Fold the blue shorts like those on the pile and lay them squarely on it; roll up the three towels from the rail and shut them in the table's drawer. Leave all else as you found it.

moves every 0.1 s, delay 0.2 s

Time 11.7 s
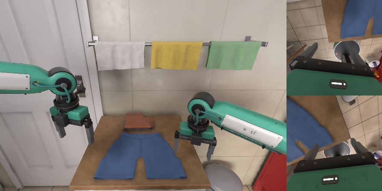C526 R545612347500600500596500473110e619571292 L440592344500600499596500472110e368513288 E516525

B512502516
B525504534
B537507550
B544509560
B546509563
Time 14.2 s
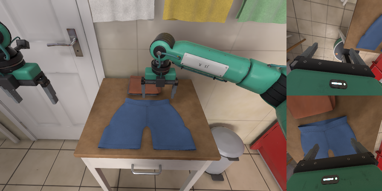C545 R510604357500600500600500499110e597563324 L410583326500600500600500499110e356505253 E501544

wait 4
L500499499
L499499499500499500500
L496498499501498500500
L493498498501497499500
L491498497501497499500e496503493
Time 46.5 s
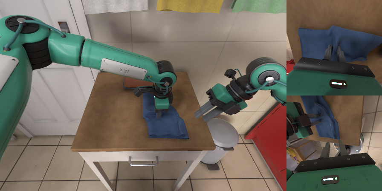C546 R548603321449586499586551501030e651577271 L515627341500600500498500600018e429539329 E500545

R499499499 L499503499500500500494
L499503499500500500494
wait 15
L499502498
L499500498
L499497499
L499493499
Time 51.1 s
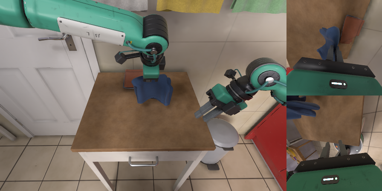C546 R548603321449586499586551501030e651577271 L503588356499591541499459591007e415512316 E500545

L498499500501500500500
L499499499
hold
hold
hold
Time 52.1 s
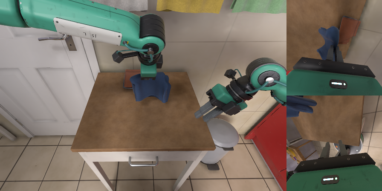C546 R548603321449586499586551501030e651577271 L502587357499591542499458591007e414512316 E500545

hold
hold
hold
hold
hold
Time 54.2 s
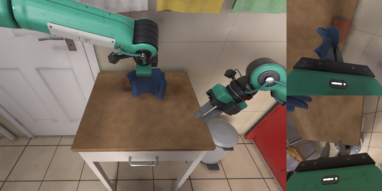C546 R548603321449586499586551501030e651577271 L498586364499584554499446584007e412511315 E500545

L492497517510500500500
L492498518510500500500
L493498519510500500500
L494499519510500500500
L495499519510500500500
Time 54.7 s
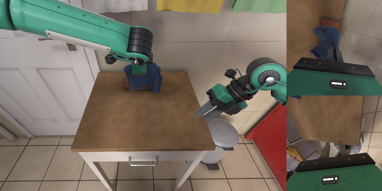C546 R548603321449586499586551501030e651577271 L494585374499572569499431572007e410511315 E500545

L495499520510500500500
L495500522509500500500
L496500523509500500500e504507505
L496500524510500500500e507508506
L496501523509500500500e505510506
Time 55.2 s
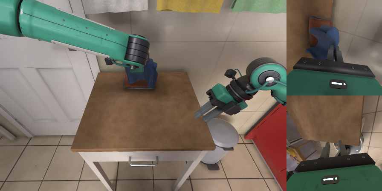C546 R548603321449586499586551501030e651577271 L492586386498560580499420560007e411515317 E500545

L497501520508500500500e504510506
L497501517507500500500
L499500511505500500500
L499499507
hold
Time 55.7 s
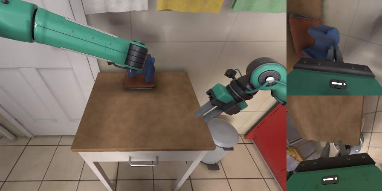C546 R548603320449586499586551501030e651577271 L491587397498548587500412548006e413519319 E500545

L498499500501500500500
hold
hold
hold
hold
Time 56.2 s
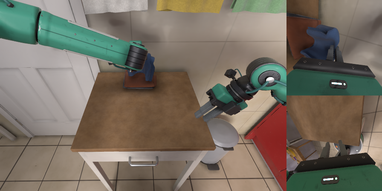C546 R548603320449586499586551501030e651577271 L490587398498547588500412547006e413519319 E500545

hold
hold
hold
hold
hold
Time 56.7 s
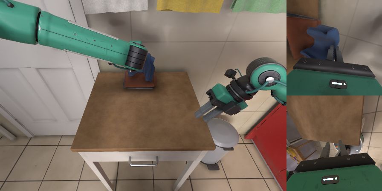C546 R548603320449586499586551501030e651577271 L490587398498547588500412547006e413519319 E500545

hold
hold
hold
L499498501
L500498503500499500500
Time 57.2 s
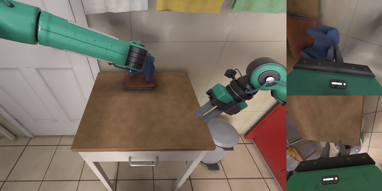C546 R548603320449586499586551501030e651577271 L490587398498547588500412547006e413519319 E500545

L500499508500498499500
L500499512501496499500
L500499516501495500500
L501499518500494500500
L500498518500494500500
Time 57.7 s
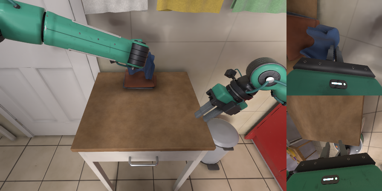C546 R548603320449586499586551501030e651577271 L491587402494547588497412547006e415520320 E500545

L500498517501494500500
L499498515501494500500e518505505
L500499513500494500500
L500498510500493500500
L500499506500494499500
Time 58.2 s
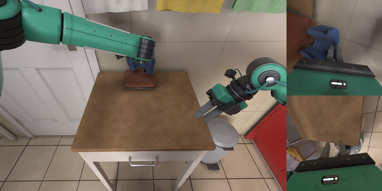C546 R548603320449586499586551501030e651577270 L491587412485547587493412546006e423523323 E500545

L499500503501495499500
L499502502501497500500
L499506501
L498508500
L499510499
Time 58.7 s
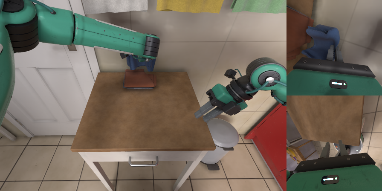C546 R548603320449586499586551501030e651577271 L491588415477547585488412546006e429525324 E500545

L499509498
L499508495500501500500
L498506491500502500500
L498506488500503500500
L498506486500503500500
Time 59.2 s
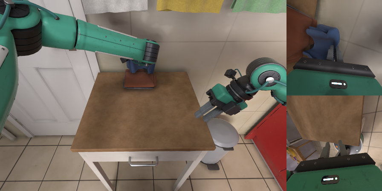C546 R548603320449586499586551501030e651577270 L491593414478547585489412546006e429528325 E500545

L499506486500503500500
L499505487500503500500
L498505487500504499500
L498505486500504499500
L498505486500504500500e495499499
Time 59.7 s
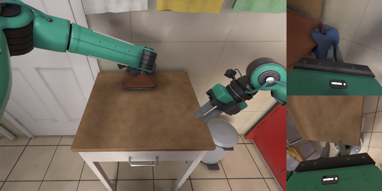C546 R548603320449586499586551501030e651577271 L491597407484547587492412547006e423527325 E500545

L499505486500504500500e496498499
L499503488501503500500
L498503490500502500500
L499502493500502500500
L499500495
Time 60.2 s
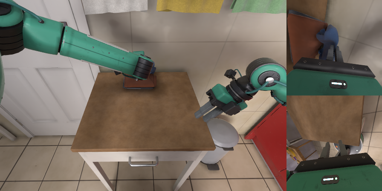C546 R548603320449586499586551501030e651577271 L491600401489547588495412547006e421526324 E500545

hold
hold
L499499499
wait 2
L499500498
L499501496
L499503494501501500500
L499505492501502500500
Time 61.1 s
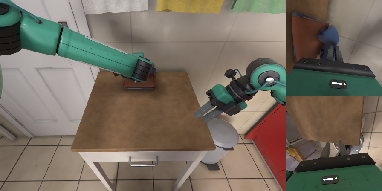C546 R548603320449586499586551501030e651577271 L491600400490547588495412547006e420526324 E500545

L499508491501502500500
L499509489501502500500
L499510488501502500500
L499510489501502500500
L499510489501502500500
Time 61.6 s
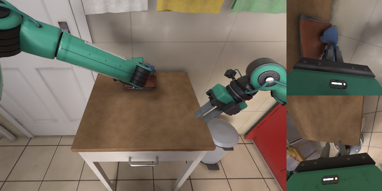C546 R548603320449586499586551501030e651577271 L491604396493546588497411546006e419528324 E500545

L499510489501502500500
L499511489501502500500
L499511490
L499512490500502500500e502506502
L500511491501502500500
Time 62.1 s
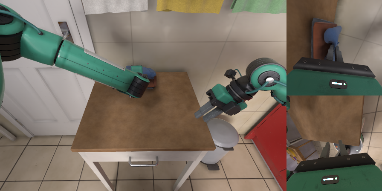C546 R548603320449586499586551501030e651577271 L491610390496545589498411545006e417531325 E500545

L500509492
L499508493500501500500
L499506495500501500500
L499504496
hold
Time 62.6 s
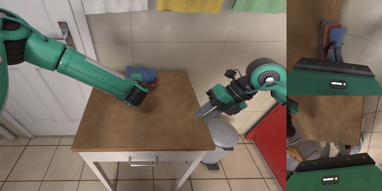C546 R548603320449586499586551501030e651577271 L491616386499544590500410544006e418535326 E500545

hold
hold
L498499498
L498500496
L498500495
L498500496
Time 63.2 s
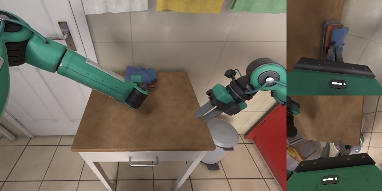C546 R548603320449586499586551501030e651577271 L491617385499544590500410544006e418535326 E500545

L498500497
hold
hold
hold
L499499499500500500520
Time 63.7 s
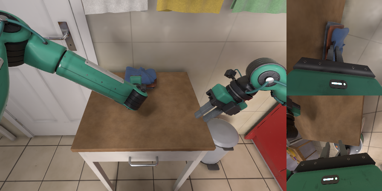C546 R548603320449586499586551501030e651577271 L490617384499544590500410544006e417535326 E500545

hold
L499498499
hold
hold
L499498500
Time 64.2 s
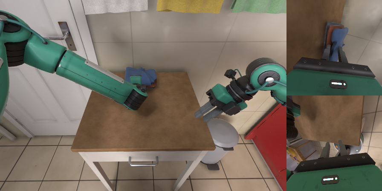C546 R548603321449586499586551501030e651577271 L490617384499544590500410544027e417535326 E500545

L499496499
L499495498
L500494496
L500494494499500500500
L499493488497500500500
L498493481496500500500e497489496
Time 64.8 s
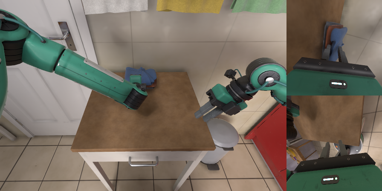C546 R548603320449586499586551501030e651577271 L490616383499544590500410544026e417534326 E500545

L499492477496500500500
L499491477495500500500
L497489479492500499500
L493489481490500499500
L489487483489500500500
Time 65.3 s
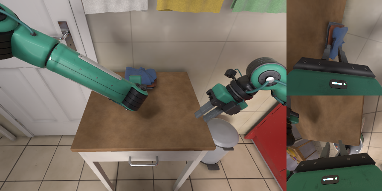C546 R548603321449586499586551501030e651577271 L490611373499551586500414551026e414527323 E500545

L484486485488500500500
L480484486488500500500e476481484
L477483486489500500500e474481482
L478484488490500500500
L480487491491500500500
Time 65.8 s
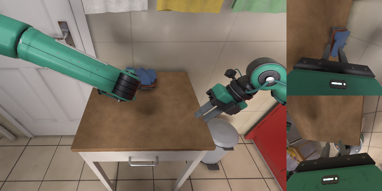C546 R548603321449586499586551501030e651577271 L483604365499568574500426568026e402518315 E500545

L484489494493499500500
L489492496496499500500
L494496497498500500500
L497498498
hold
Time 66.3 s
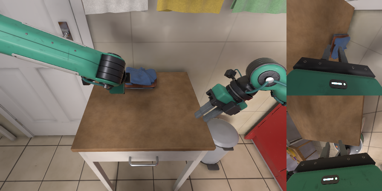C546 R548603321449586499586551501030e651577271 L475599362499576565499435576026e394515310 E500545

hold
hold
R499498501500500500540 L499499501499500499540
R499497505500501502540 L498500502499500499540
R498494510501502504540 L497500504499500498540
R498493515501502507540 L497501506498500497528
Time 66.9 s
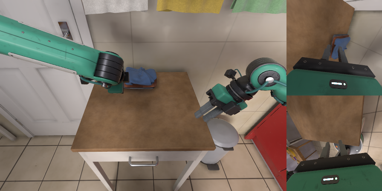C546 R548603321449586499586551501038e651577271 L475598362500577564499436577034e393515309 E500545

R496490521501503509534 L497501509497501496500
R495489526501504511500 L496501511496501496500
R493489528501504512500e497503506 L495501512496501495500
R493490529501504513500e496506506 L495501512496501495500e491506497
R492489529502505513500 L495501512495501495500e493507499
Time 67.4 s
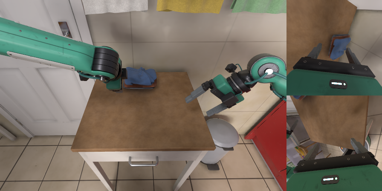C546 R546599330438578502578562498110e651579272 L473599367504579561497440580084e389517309 E500545

R491490529502505513500 L496501512495501495500e493508500
R490491530501505513500 L496501512496501494500e493508500
R490493530501505513500 L495502512496501494500
R489494530502505512500 L495501512496501495500
R489495531502505511500 L495501512496501495500
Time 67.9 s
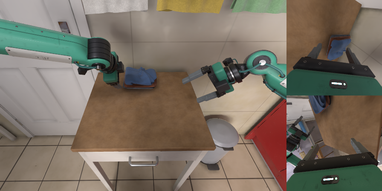C546 R542594348420560510559580493110e647584276 L471601374514584553492447585084e384522307 E500545

R488495531502505510500 L496501511496501495500
R487495531503505509500 L495501512495501495500
R485496531503505509500 L495501512495501495500
R484497531503504509500 L495501512496501495500
R482497531503504508500 L496502512496501494500
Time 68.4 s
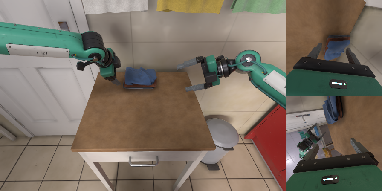C546 R536592364412544519543590492110e640592284 L469602381522586546489456589084e381526307 E500545

R481496531502505508500 L496501512496501494500
R481496531502505509500 L496501512496501495500
R481497530503505509500 L496500511496501495500
R483498526503504507500 L497501509497501496500
R486499520502504505500 L497500507498500497500
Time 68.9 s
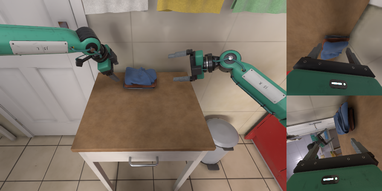C546 R526590381408528527527596492110e628600293 L467603388531587538487464592084e380533309 E500545

R490499513501503504500 L498500505498500498500
R494499508 L499499502
L499499500
hold
hold
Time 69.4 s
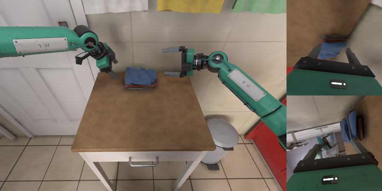C546 R521590390407521531520598493110e622603297 L466603391535587535486468594084e379535309 E500545

hold
hold
hold
R501499499 L501499499
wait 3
R495499499500500501500
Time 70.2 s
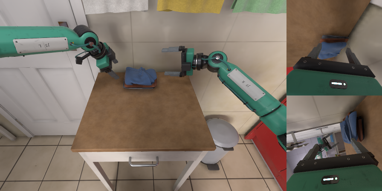C546 R521590390407521532520598493110e622603297 L466603391535587535486468594084e380535309 E500545

R489498499501499502500
R479498498501497503500e487505509
R472498498501496504500 Le503500502
R468498497502495505500
R468498497502495506500 L500499499
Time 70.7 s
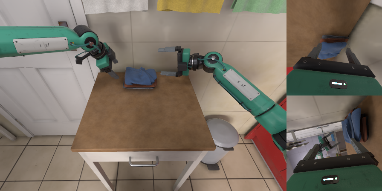C546 R513590390406517528516599495110e618604300 L466603391535587535486468594084e380535309 E500545

R470499497502495506500
R473499497501495506500
R478500497501496504500
R481501496501497503500
R485505497
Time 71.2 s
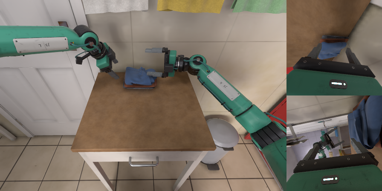C546 R498590388402507520506600499110e606611304 L466603391535587535486468594084e380535309 E500545

R488509497
R492508497
R496505498
hold
hold
